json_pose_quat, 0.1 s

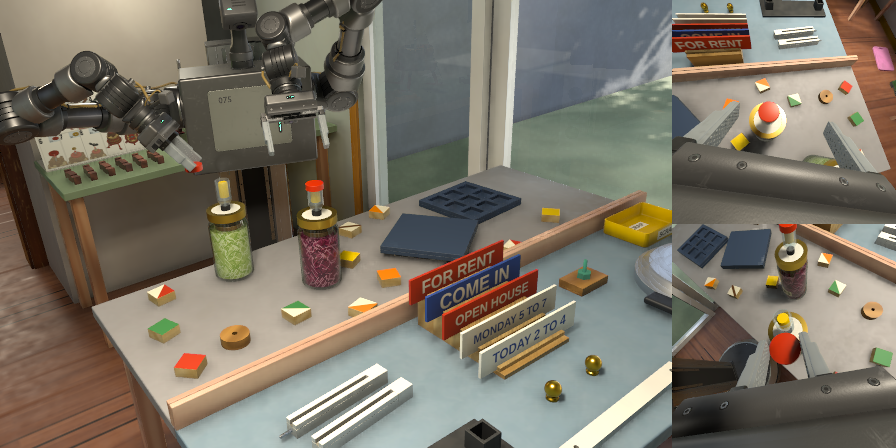R 439 -166 291, 18 64 -75, 96 -28 0, 39. L 529 66 324, 68 1 -74, 1 -100 0, 110. Base. Camera 1845 -126 737, -89 18 -41, 22 97 -6
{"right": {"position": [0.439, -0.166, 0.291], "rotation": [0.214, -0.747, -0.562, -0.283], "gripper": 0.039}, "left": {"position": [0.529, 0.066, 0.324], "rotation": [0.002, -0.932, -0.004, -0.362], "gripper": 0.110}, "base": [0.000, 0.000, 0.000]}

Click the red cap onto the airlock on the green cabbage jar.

{"right": {"position": [0.441, -0.161, 0.289], "gripper": 0.027}}
